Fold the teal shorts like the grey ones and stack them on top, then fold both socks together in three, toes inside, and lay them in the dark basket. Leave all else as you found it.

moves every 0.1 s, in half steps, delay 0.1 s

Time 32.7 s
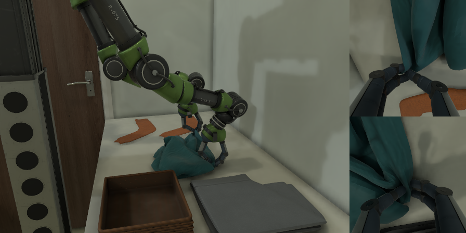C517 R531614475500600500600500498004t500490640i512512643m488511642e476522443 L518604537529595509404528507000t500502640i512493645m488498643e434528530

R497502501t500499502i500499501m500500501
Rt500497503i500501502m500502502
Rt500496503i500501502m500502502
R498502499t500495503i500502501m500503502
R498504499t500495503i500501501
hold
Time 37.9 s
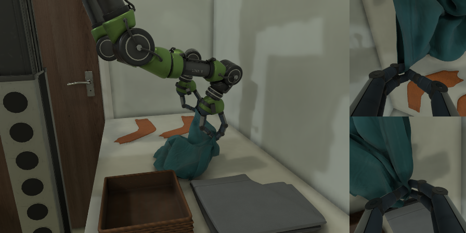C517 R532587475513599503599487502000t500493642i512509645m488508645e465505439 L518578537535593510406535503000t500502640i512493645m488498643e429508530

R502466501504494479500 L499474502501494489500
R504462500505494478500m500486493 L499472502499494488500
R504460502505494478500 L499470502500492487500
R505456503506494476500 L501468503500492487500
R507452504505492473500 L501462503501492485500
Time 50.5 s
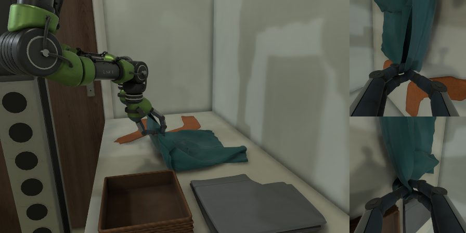C517 R480582472558580518576440524000t500493641i512509645m488508645e417506396 L461582535557580518424560476000t500502641i512493645m488498643e360502530

R465544489499500506500 L465544489497500505500
R465542489497500505500 L467542490497500505500
R467540490497500505500 L467542490497500505500
R469538491499500506500 L469540491497500505500
R470538489499500506500 L471538492
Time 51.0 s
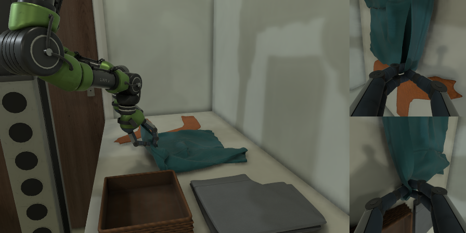C517 R473592470554582516578443525000t500493641i512509645m488508645e418505394 L453592533554583517421556475000t500502641i512493645m488498643e358501532

R471536490499500506500 L473534491500500504500
R473532491 L473532491500500504500
R474530493498500504500 L473530491500500504500
R474528493498500504500 L472530493498500504500
R475528492 L474528493498500504500
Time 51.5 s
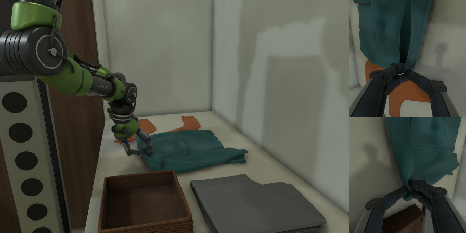C517 R466599468552584515580446525000t500493641i512509645m488508645e421505393 L447599531551584517420554475000t500502641i512493645m488498643e358501535

R477526493500500504500 L477526493
R478524491 L477524493498502504500
R479522493 L477522493
R477522493499498502500 L479522493
R479520493 L479520493499500502500
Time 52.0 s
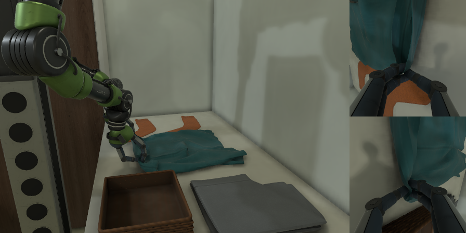C517 R461605467550585515581448525000t500493641i512509645m488508645e423505392 L442605529549586515418552475000t500502641i512493645m488498643e358500537

R479520493500500504500 L480520494
R481520493 L480520494
R481518493 L480520494499500502500
R483518494499500502500 L483518494
R488512496 L488510496
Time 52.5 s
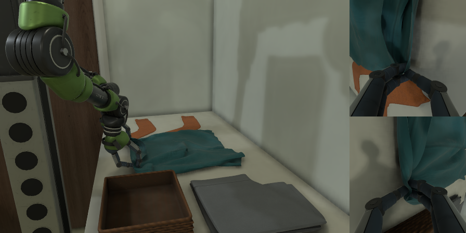C517 R457610465548586515582449525000t500493641i512509645m488508645e425505392 L437610528549586515418551474000t500502641i512493645m488498643e358500540

R494506499 L495506497
hold
hold
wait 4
R502500501 L503500499
hold
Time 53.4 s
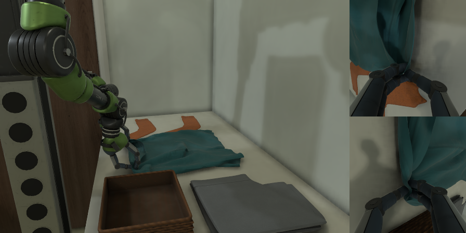C517 R456611465548586515583450526000t500493641i512509645m488508645e427505392 L436611528548586515418551474000t500502641i512493645m488498643e358500541

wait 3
R500498500t500515493i500485493m500486494
R500496500t500508497i500492496m500493497
R500494500t500492503i500506500m500507501
R498494499t500489504i500508501m500508502
R496494498t500479504i500517501m500518501
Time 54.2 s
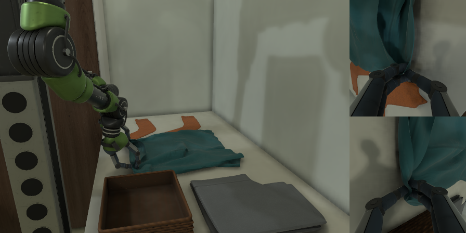C517 R456610465548586515583450526000t500493642i512510646m488509645e426505392 L437611528548586515418551474000t500502641i512493645m488498643e359500541

R496494498t500489502i500508501m500508501
R495494497t500488500i500511500m500511500
R493492496t500498500i500503500m500503500
R487488495497500505500t500494500i500507500m500508500
R483482494496500512500t500497500i500504500m500505500
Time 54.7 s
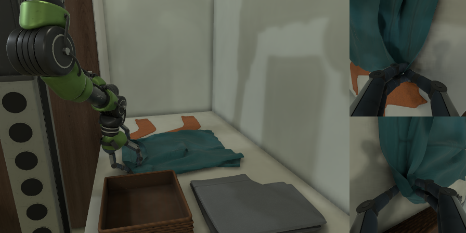C517 R455609465548586515583450526033t500474645i512524646m488524646e427505390 L437611528548586515418551474000t500502641i512493645m488498643e359500541

R481470493494500520500t500495500i500506500m500506500
R483460489494500524500
R490452488493500528500t500496500i500504500m500503500
R500448487491500527500t500496500i500504500m500504500
R510448489493500523500m500503500
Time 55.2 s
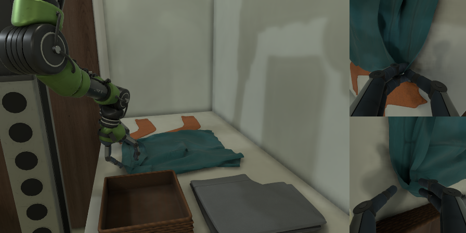C517 R451602463535593511589463527044t500469646i512530646m488530647e422504389 L437611528548586515418551474000t500502641i512493645m488498643e359500541

R516454490494500517500i500502500
R514470494496500512500
hold
hold
hold
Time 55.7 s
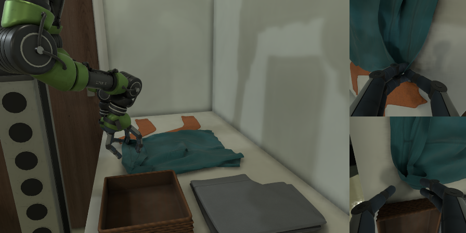C517 R453594461523597508593476529050t500466645i512533646m488533647e415504393 L437611528548586515418551474000t500502641i512493645m488498643e359500541

R503500499498494499500
R506500501497490501500
R510500503495486502500
R512500504495484502500m500501500
R512500504495480502500
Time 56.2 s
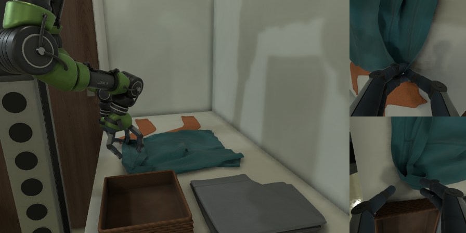C517 R454594461522597507591477534050t500466645i512533646m488533647e416505394 L437611528548586515418551474000t500502641i512493645m488498643e359500541

R514502503496478503500
R514504503495474504500
R516504504493472505500t500499500i500501500
R518504505493470505500
R520506506491466504500m500501500
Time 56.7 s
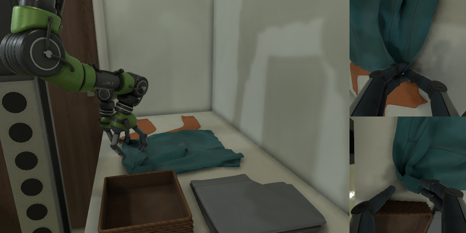C517 R457594461518598507584481550050t500466645i512533646m488534647e418507399 L437611528548586515418551474000t500502641i512493645m488498643e359500541

R521508507491464504500t500499500i500501500
R521510507490460506500t500499500i500501500
R523510507490460506500m500501500
R523512507490458506500i500501500
R522512505490458506500
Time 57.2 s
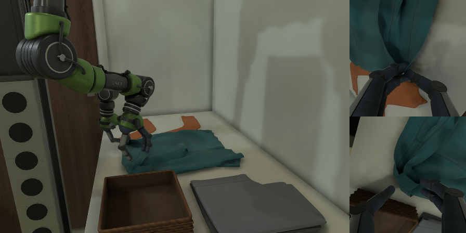C517 R462596463512599505567488573052t500465645i512534646m488534646e422509406 L437611528548586515418551474000t500502641i512493645m488498643e359500541

R521514504493458505500t500499500i500501500m500501500
R519518503495460506500
R518520505495464504500
R516524504497466505500
R513524505497468505500
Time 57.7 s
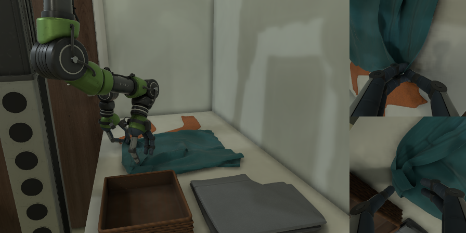C517 R466600464506600502542495591054t500464645i512535646m488535646e426510412 L437611528548586515418551474000t500502641i512493645m488498643e359500541

R512524504497472505500
R512520504496474503500i500501500
R511520501498478504500
R508518502498480504500
R506516501498484504500
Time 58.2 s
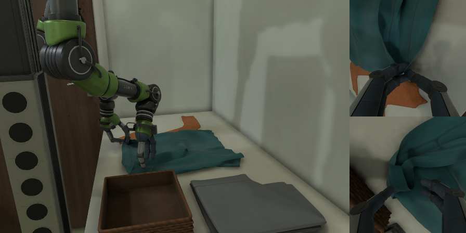C517 R469605465503600501523498597054t500464645i512535646m488535646e429511416 L437611528548586515418551474000t500502641i512493645m488498643e359500541

R506514501499486502500
R504510500500490500500
hold
R500500500500498500500
hold
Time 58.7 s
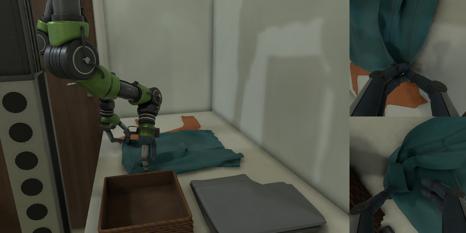C517 R470608465501600501512499599054t500464645i512536646m488535646e431511418 L437611528548586515418551474000t500502641i512493645m488498643e359500541

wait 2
R501504498
R502508496
R503512495
R503512495
R503512495
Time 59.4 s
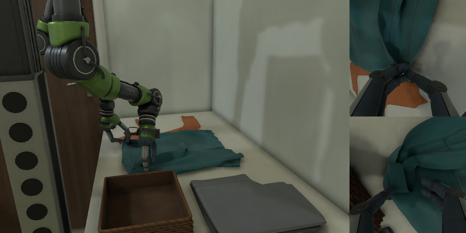C517 R470609465500600500511500599054t500464645i512536646m488535646e431511419 L437611528548586515418551474000t500502641i512493645m488498643e359500541

R502512496
R501512498
Rt500499500
hold
R499502497499500502500
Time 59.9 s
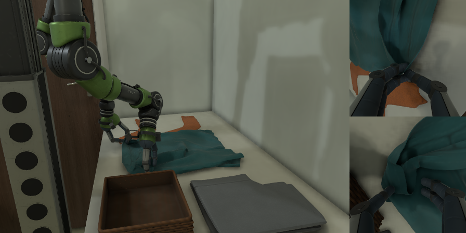C517 R471612464500600500511500599054t500464645i512536646m488535646e432511420 L437611528548586515418551474000t500502641i512493645m488498643e359500541

hold
hold
R500500500t500503500i500497500m500498500
Rt500508499i500494500m500494500
Rt500518496i500486498m500486498
